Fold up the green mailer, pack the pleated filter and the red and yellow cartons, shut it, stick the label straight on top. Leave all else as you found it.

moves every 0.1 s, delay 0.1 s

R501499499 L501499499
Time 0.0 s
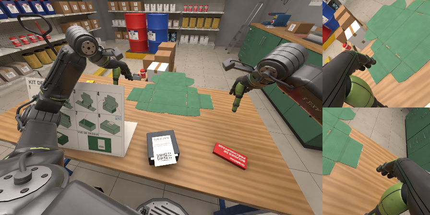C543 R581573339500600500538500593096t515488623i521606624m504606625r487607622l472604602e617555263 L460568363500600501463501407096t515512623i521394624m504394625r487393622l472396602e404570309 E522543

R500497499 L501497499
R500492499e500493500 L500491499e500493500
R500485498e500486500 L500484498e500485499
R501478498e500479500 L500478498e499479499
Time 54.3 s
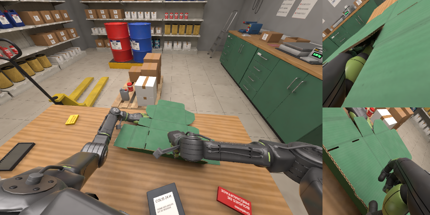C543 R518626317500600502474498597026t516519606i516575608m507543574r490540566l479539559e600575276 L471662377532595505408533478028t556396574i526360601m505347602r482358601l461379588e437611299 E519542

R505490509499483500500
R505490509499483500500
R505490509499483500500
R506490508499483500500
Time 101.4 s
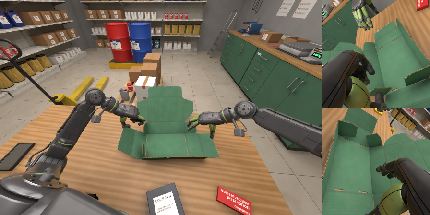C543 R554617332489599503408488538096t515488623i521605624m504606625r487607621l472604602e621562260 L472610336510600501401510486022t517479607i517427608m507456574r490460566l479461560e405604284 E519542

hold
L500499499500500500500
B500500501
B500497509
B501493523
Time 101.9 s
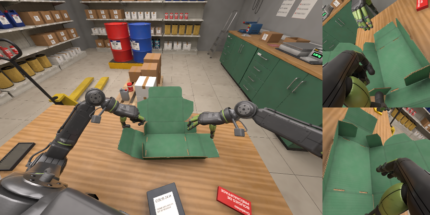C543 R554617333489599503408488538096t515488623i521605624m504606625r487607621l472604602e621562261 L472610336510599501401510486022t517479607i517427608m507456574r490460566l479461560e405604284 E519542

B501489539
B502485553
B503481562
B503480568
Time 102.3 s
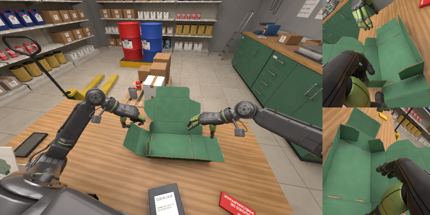C543 R554617332489599503408488538096t515488623i521605624m504606625r487607621l472604602e621562260 L472610336510599501401510486022t517479607i517427608m507456574r490460566l479461560e406604284 E519542

B502480568
B502481565
B503483557
B502487545
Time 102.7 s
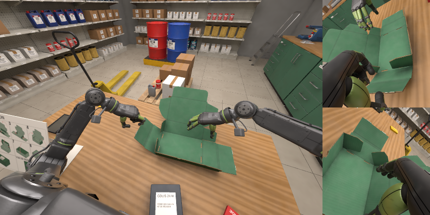C543 R554617333489599503408488538096t515488623i521605624m504606625r487607621l472604602e621562261 L472610336510599501401510486022t517479607i517427608m507456574r490460566l479461560e405604284 E519542

B501491532
B500496515
hold
hold
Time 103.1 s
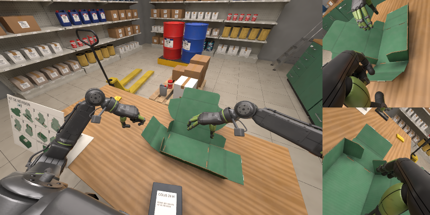C543 R554617333489599503408488538096t515488623i521605624m504606625r487607621l472604602e620562261 L472610336510599501401510486022t517479607i517427608m507456574r490460566l479461560e405604284 E519542

hold
hold
hold
E494502
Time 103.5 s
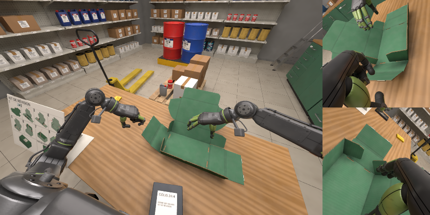C543 R554617333489599503408488538096t515488623i521605624m504606625r487607621l472604602e621562261 L472610336510599501401510486022t517479607i517427608m507456574r490460566l479461560e405604284 E519542

E474508
E447515
E427521
E428520
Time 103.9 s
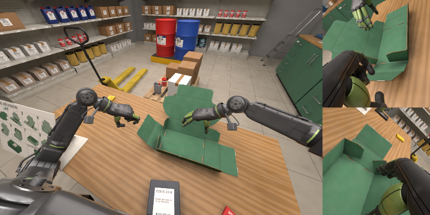C544 R544616337489599502405488530096t515488623i521605624m504606625r487607621l472604602e617561271 L462609333510599502403510477022t517479607i517427608m507456574r490460566l479461560e400603275 E514544

E450514
hold
hold
hold
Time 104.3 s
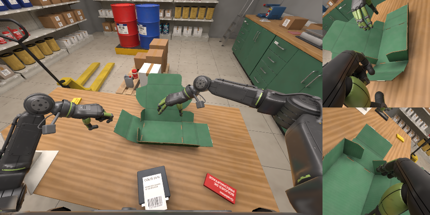C548 R516614344488599499401488506096t515488623i521605624m504606625r487607621l472604602e603560299 L437608320509599504412510454022t517479607i517427608m507456574r490460566l479461560e392601249 E500548

hold
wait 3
Lt500502504i499496506m499500505r500501501
Lt501510513i500486515m499497521r500503512l501501504
Lt500521517i501475516m498476542r498488541l501499526
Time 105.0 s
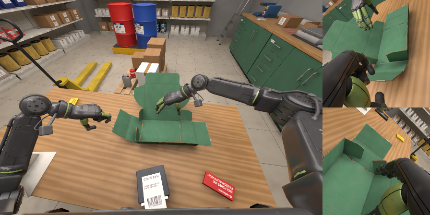C548 R515614344488599499401488505096t515488623i521605624m504606625r487607621l472604602e602560300 L436608320509599504412510453025t517481609i516425612m506457577r490460567l479461560e391601248 E499548

Lt499528511i503473508m498446544r497454554l497476546
Lt500522504i505483502m499448529r497435540l492441539
Lt498512499m500461508r499446514l492438516
Lt498505499i502498500m500483500l497463498
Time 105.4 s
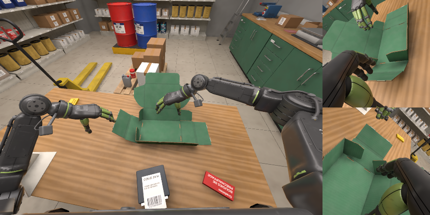C548 R515614344488599499401488505096t515488623i521605624m504606625r487607621l472604602e602560300 L436608320509599504412510453094t517509624i520395624m504405626r487410624l474423610e391601248 E499548

Lr500490498l500487495
Lm500497500l500494497
Rt503502501i500503499 Lr500498500
Rt528518502i501510496m500507499r500502500
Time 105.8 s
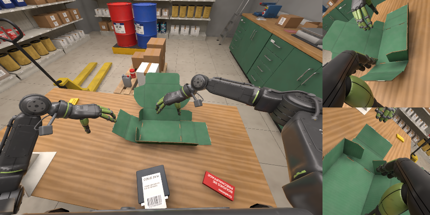C548 R515614344488599499401488505096t515488623i521605624m504606625r487607621l472604602e602560300 L436608320509599504412510453096t515512623i521394624m504394625r487393622l472398604e391601248 E499548

Rt554549492i503525486m500519496r499512496l498504498
Rt555577472i504531478m500535487r497522490l494510493
Rt523589455i504528477m500533484r496527484l491515487
Rt490570459m500522486r496524482l491515485
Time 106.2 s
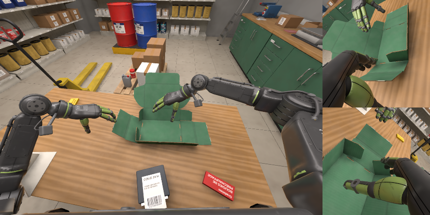C548 R515614344488599499401488505071t577547608i524632609m504634617r485624615l468610598e602560300 L436608320509599504412510453096t515512623i521394624m504394625r487393622l472396602e391601248 E499548

Rt479540476i502507492m500512489r498515487l494511488
Rt487513493i501500500m500504496r499503497l497504496
Rt494500504i501492508m500480513r501491508l498502497
Rt492491512i502480517m501429519r503453522l502480515
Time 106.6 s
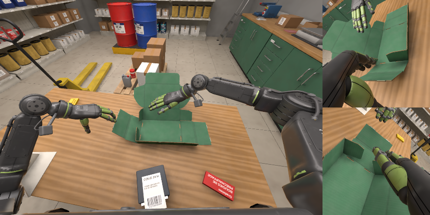C548 R515614344488599499401488505030t560601576i527642599m504650605r483641602l461622587e602560300 L436608320509599504412510453096t515512623i521394624m504394625r487393622l472396602e391601248 E499548

Rt484485515i502476518m501396484r506409500l510438514
Rt477483513i501478514m501418447r506409454l517418483
Rt480488508i500485508m501461446r504447438l513439454
Rt488492503l509479457
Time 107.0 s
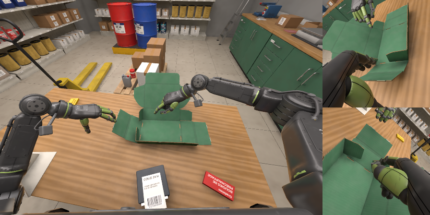C548 R515614344488599499401488505000t540585593i529616619m505541583r489539586l472544589e602560300 L436608320509599504412510453096t515512623i521394624m504394625r487393622l472396602e391601248 E499548

Rt497497500m500499493l503499481
Rt500497501m500501494r500500496l501501495
R510501499500502500500 L510501502500502501500
R531505500501506501500t500498500r500500499l500500498 L530505508500505501500
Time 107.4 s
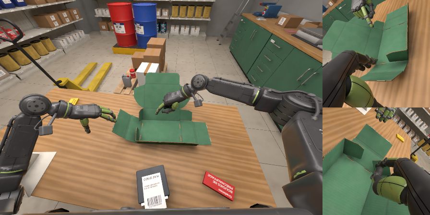C548 R515614344488599499401488505000t533579595i528610621m506540566r490538559l478537557e602560300 L437608320509599504412510454096t515512623i521394624m504394625r487393622l472396602e391601248 E499548

R547508501501510502500l500500498 L546507513500507502500
R553510501501511503500e533504471 L552507515499507503500
R551510501500511503500e529501472 L551508515499507503500
R550510500500511502500 L550509515500508502500
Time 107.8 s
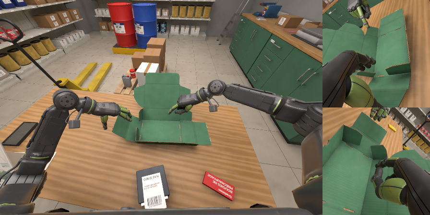C548 R534619345486599503403485519000t533578595i528610621m506540564r490538559l478537555e614562290 L455611326506600502407506463096t515512623i521394624m504394625r487393622l472396602e398604260 E499548

R549509500501511501500 L550509515500508502500
R549509501501511501500 L550508514500508502500
R549509501501511502500 L549509514500508501500e539503527
R549509501501511502500 L549511515500508501500
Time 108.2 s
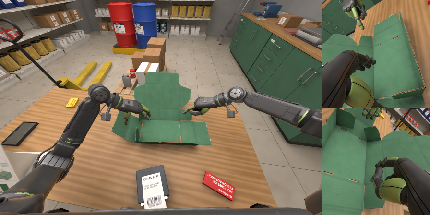C548 R556623346484599506408483535000t533578595i528610621m506540564r490538559l478537555e624562277 L477616332502600500403502474096t515512623i521394624m504394625r487393622l472396602e412605275 E499548

R545513504501509502500 L543519512500506502500
R538520511501506502500 L529533507501504501500
R528528518501501502500 L516544503501502500500
R513535525501495503500e478524526 L506550501
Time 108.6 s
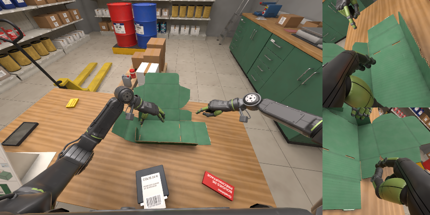C548 R574631350481598510413479545000t533578595i528610621m506540564r490538559l478537555e628565269 L493627337499600500402499483096t515512623i521394624m504394625r487393622l472396602e426607282 E499548

R502537528501493503500 L501546499
R499533527501493502500 L499534499
R500529523502493501500 L499523499
R493523518502494501500 L499514498
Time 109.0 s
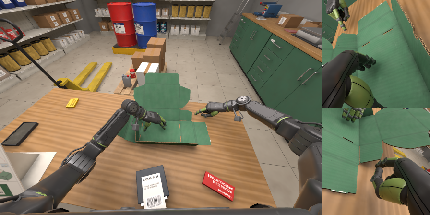C548 R577646361476597508410474536000t533578595i528610621m506540564r490538559l478537555e616577281 L494645337500600500402500483096t515512623i521394624m504394625r487393622l472396602e428612276 E499548

R481518510501496500500 L499506498
R474508501
R475495490501502500500
R481484479500505500500e532487478
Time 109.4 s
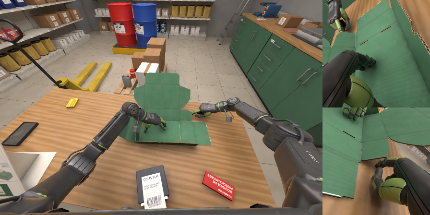C548 R569653365475596508409473531000t533578595i528610621m506540564r490538559l478537555e605583289 L495647338501600501402501483096t515512623i521394624m504394625r487393622l472396602e429613275 E499548

R489478469500507500500e539479471
R488476466500510500500
R480477466500513500500
R469483469500514500500i501500499
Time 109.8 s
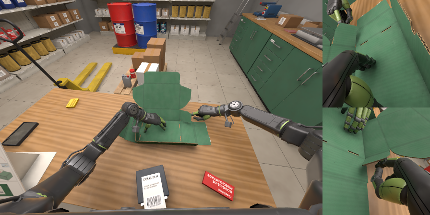C548 R563644353477597512413474543000t533578595i528610622m506540564r490538559l478537555e620576278 L494647338501600501402501482096t515512623i521394624m504394625r487393622l472396602e428613275 E499548

R463491476500512500500 Lm501499501
R461499484500508501500e495481516 Lm501499501
R461507494500504501500i501500500e485484528 Lm501499501
R466514504i501502500
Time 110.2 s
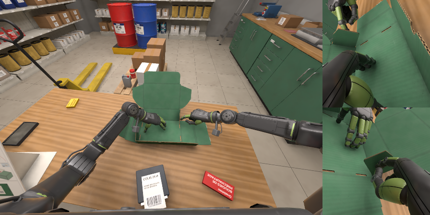C548 R550641345478596515421473555000t533578595i528608621m506540564r490538559l478537555e624566277 L494647338501600501402501482096t515512623i521394624m504394625r487393622l472396602e428613276 E499548

R470519511i501502500
R480516512i501501500 Lm500499500
R491508506i501501500
hold
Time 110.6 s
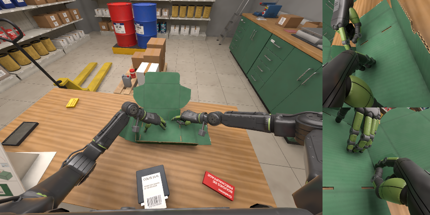C548 R537648348478596515421473556000t533578595i529610621m506540564r490538559l478537555e615567287 L495647338501600501402502482096t515512623i521394624m504394625r487393622l472396602e429613275 E499548

R500499499
R506493495i499501499
R516484488
R527479486i499500500
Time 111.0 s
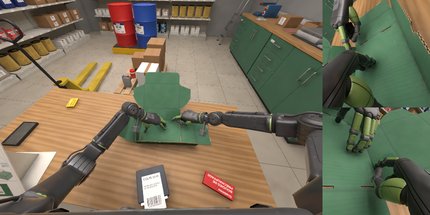C548 R539647347478596515421473556000t533578595i530611621m506540564r490538559l478537555e616567287 L495647338501600501402502482096t515512623i521394624m504394625r487393622l472396602e429613275 E499548

R533480490 Lm500499501
R536484496500498500500i500499501
R538486500499494500500
R537487493499490500500
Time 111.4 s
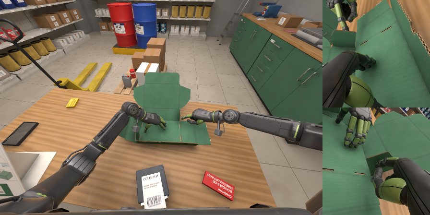C548 R554639345478596515420473554000t533578595i529611621m506540564r490538559l478537555e625566274 L494647338501600501402501482096t515512623i521394624m504394625r487393622l472396602e428613276 E499548

R532489477500488500500
R528493464500488500500 Lm500498500
R525495458500488499500e514487471
R521498456499489500500e512486472
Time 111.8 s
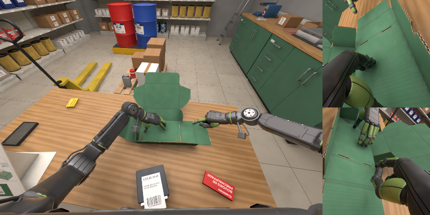C548 R568636333476596511412474540000t533578595i529610622m506540564r490538559l478537555e631567262 L494647338501600501402502482096t515512623i521394624m504394625r487393622l472396602e428613276 E499548

R517503455499489501500e509490475
R511511454500489501500e507492477
R505516455500490502500
R498519460500492503500
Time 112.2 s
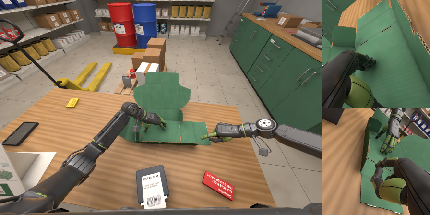C548 R574638316474596508407473527000t533578595i529610622m506540564r490538559l478537555e636562250 L494647338501600501402501482096t515512623i521394624m504394625r487393622l472396602e428613276 E499548

R488518468500493502500
R478514483500495501500
R470508500 Lm501497500
R473500516500499500500
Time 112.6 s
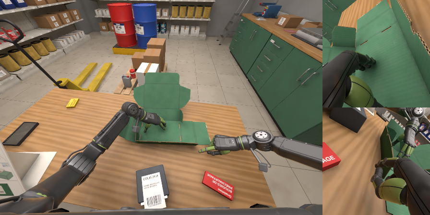C548 R568646303471595505406470517000t533578595i529610622m506540564r490538559l478537555e636563248 L494647338501600501402501482096t515512623i521394624m504394625r487393622l472396602e428613276 E499548

R485491529
R491487535500500498500e493504523
R486488534500500497500e490503529
R477491530500500495500i499501499e488504530
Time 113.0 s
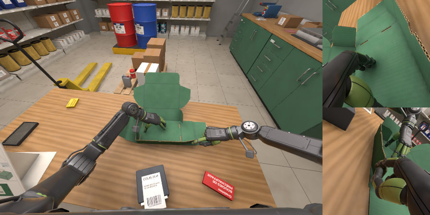C548 R561643316472596505405472516000t533578595i530609622m506540564r490538559l478537555e633567257 L494647338501600501402501482096t515512623i521394624m504394625r487393622l472396602e428613276 E499548

R469496524499500493500
R465502515499501493500
R463508505499501493500 Lm500497500
R464512493500500494500i500504499
